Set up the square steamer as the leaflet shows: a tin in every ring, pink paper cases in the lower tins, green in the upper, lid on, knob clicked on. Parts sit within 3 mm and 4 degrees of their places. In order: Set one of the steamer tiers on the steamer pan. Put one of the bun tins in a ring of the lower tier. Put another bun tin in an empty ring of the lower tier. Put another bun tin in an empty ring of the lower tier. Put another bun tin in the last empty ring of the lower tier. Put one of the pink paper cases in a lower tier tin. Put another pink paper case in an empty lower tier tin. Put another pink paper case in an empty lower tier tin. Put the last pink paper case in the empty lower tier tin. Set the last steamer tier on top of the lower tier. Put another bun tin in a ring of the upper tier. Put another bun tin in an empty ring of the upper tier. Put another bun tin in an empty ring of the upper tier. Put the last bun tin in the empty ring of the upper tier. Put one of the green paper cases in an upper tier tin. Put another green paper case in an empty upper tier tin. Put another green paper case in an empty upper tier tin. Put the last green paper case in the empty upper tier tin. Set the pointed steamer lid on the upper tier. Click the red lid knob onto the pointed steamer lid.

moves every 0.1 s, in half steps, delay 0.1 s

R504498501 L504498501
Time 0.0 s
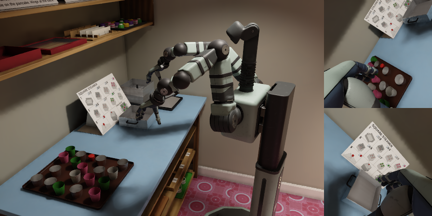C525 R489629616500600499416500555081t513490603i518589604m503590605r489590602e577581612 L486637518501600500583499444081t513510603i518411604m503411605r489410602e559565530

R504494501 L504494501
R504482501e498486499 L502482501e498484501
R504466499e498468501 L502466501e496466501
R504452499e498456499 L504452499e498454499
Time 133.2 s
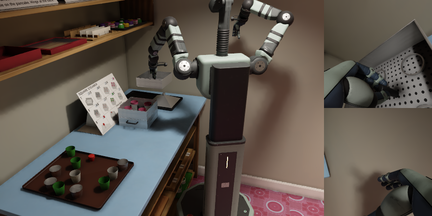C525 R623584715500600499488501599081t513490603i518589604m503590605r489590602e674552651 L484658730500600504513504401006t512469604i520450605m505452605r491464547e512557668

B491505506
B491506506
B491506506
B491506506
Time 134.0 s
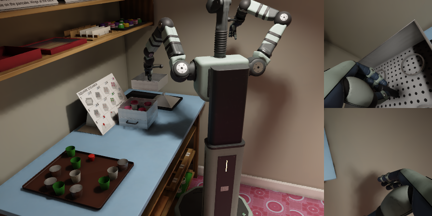C525 R615584708500600500485500599081t513490603i518589604m503590605r489590602e668552646 L476658718499600504516504401006t512469604i520450605m505452605r491464547e506557658

B491505506
B491505506
B492506505
B492506505
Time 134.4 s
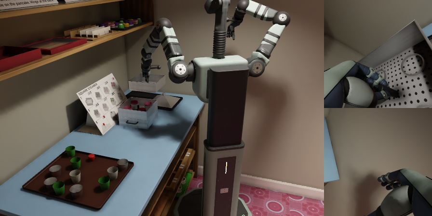C525 R611584704500600500483500599081t513490603i518589604m503590605r489590602e665552643 L472658711499600504518504402006t512469604i520450605m505452605r491464547e502557651

B493505505
B493504504
B494504504
B494504503
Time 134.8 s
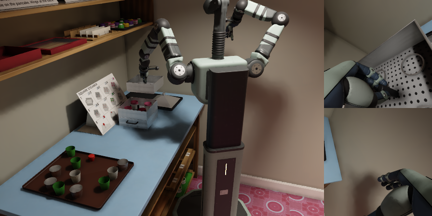C525 R608584701500600500482500598081t513490603i518589604m503590605r489590602e664552642 L469658707499600504519504402006t512469604i520450605m505452605r491464547e501557648

B495503503
B496502503
B497502503
B498502502
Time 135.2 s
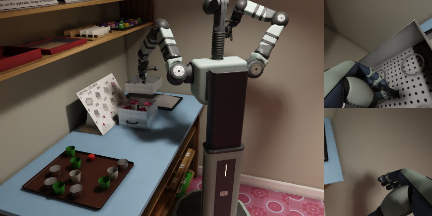C525 R606584699500600500481500598081t513490603i518589604m503590605r489590602e662552640 L467658704499600504520504402006t512469604i520450605m505452605r491464547e499557645

hold
B499501500
hold
hold
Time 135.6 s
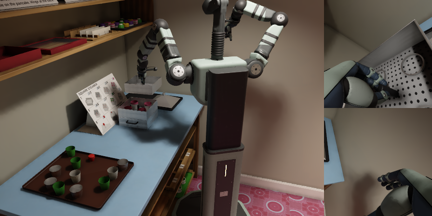C525 R605584699500600499481500598081t513490603i518589604m503590605r489590602e661552639 L466658703499600504520504402006t512469604i520450605m505452605r491464547e499557644

hold
hold
hold
Lt502488496i498509497
hold
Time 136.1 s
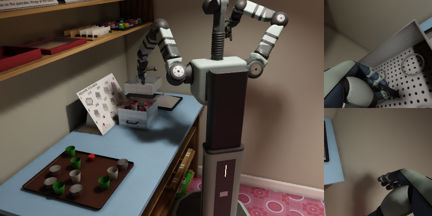C525 R605584698500600500481500598081t513490603i518589604m503590605r489590602e662552639 L466658703499600504520504402006t513469604i520450605m505452605r491464547e499557644

hold
hold
hold
hold
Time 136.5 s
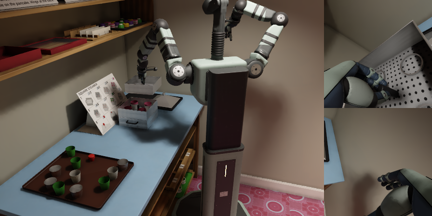C525 R605584698500600500481500598081t513490603i518589604m503590605r489590602e662552639 L466658703499600504520504402006t513470604i519450605m505452605r491464547e499557644

hold
hold
hold
hold
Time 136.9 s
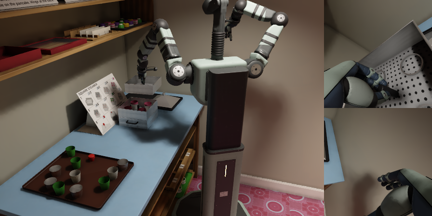C525 R605584698500600500481500598081t513490603i518589604m503590605r489590602e662552639 L466658703499600504520504402006t513470604i519450605m505452605r491464547e499557644

hold
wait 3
L499496496
L495500482
L489504466502502501500
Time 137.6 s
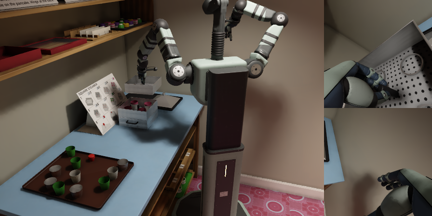C525 R605584698500600500481500598081t513490603i518589604m503590605r489590602e662552639 L466658703499600504520504402006t513470604i519450605m505452605r491464547e498557644

L481508444
L472512430502504499500
L469516418502504499500
L467516413502504499500
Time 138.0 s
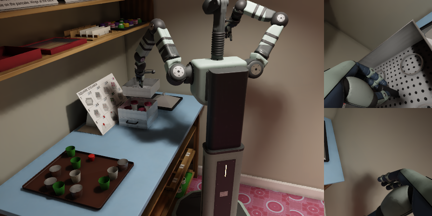C525 R606584698500600500481500598081t513490603i518589604m503590605r489590602e662552639 L462661691500600506518506402006t513470604i519450605m505452605r491464547e489556637

L469516418502504499500
L472516425502504501500
L477516437500504500500t500487496
L483514449
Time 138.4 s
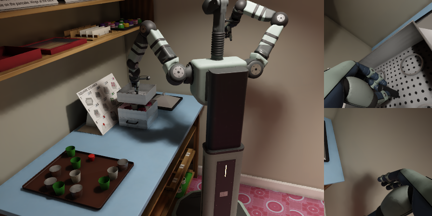C525 R605584698500600500481500598081t513490603i518589604m503590605r489590602e662552640 L456664676500600507516507402006t513470604i519450605m505452605r491464547e481557631

L488512463
L493508475
L498502485
L500498494
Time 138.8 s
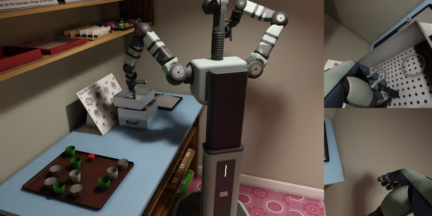C525 R605584698500600500481500598081t513490603i518589604m503590605r489590602e661552640 L453668668500600507515507401006t512470605i519451605m505452605r491464547e475559626

hold
hold
hold
hold
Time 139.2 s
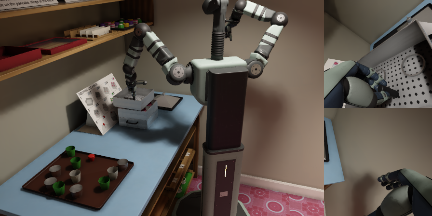C525 R605584698500600500481500598081t513490603i518589604m503590605r489590602e661552640 L452668667500600507515507401006t512470605i519451605m505452605r491464547e475560626

L516498496498496501500
L527500493497494503500
L531498494495492503500
L526498495496494501500
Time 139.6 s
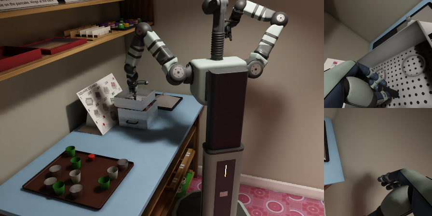C525 R605584698500600500481500598081t513490603i518589604m503590605r489590602e661552640 L455668667499600506517506402006t512470605i519451605m505452605r491464547e477559628

L518498497498496501500
Lt502487495
hold
hold
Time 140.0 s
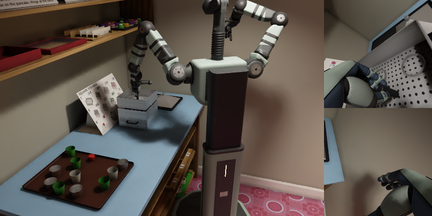C525 R605584698500600500481500598081t513490603i518589604m503590605r489590602e661552640 L458668667498600503520504402006t512470605i519451605m505452605r491464547e480557630

hold
L501498498501500496500
L501502498504498495500
L501506496
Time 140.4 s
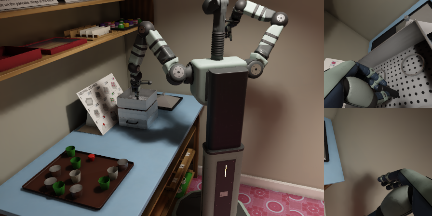C525 R605584698500600500481500598081t513490603i518589604m503590605r489590602e661552640 L458669667499600504520504402006t512470604i519450605m505452605r491464547e479558629

L501508496
L502508499
L502508501
L501504498
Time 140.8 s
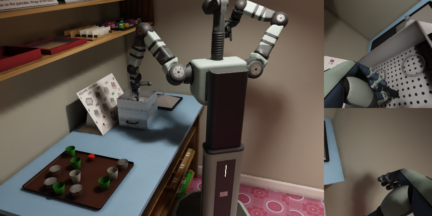C525 R605584698500600500481500598081t513490603i518589604m503590605r489590602e661552640 L458671667501600505521505402006t512470604i519451605m505452605r491464547e476560630

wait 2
L501498498t501493498i499504499m500502499
Lt500501500i500501500m500501500
Li500499500m500499500
Lm500499500
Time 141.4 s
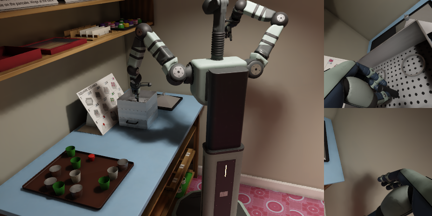C525 R605584698500600500481500598081t513490603i518589604m503590605r489590602e661552640 L458672667501600505521505402008t512472605i520450606m505452605r491464547e476560630

Lt500500499i500499500m500498500
Lt500501500i500499500m500498500
Lt500502500i500498500m500497500
Lm500498500
L502492499t500503500i500497500m500497500r500501502
L503480497t500506500i500494500m500494500r500501504
L501464496t501509500i500491500m500491500r500502505
